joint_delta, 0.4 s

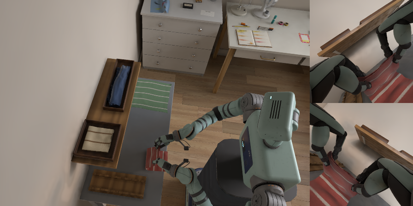R joints 21 23 -33 115 3 -54 62, 516 -57 894, 54 31 -78, 79 14 60, 0, tips 14 26 105, 17 38 104, 3 37 105. L joints 23 18 -35 113 0 -56 63, 516 28 895, 54 -30 -78, -79 14 -60, 0, tips 14 -25 105, 17 -36 103, 3 -37 105. Torso joints 245. Base. Camera 515 457 2111, 3 -55 -83, -99 -11 4

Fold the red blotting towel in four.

R404482487500323635511500t500509497i499494497m501497499 L406487477502311620533501t500491498i500503499m500503499 B500500500
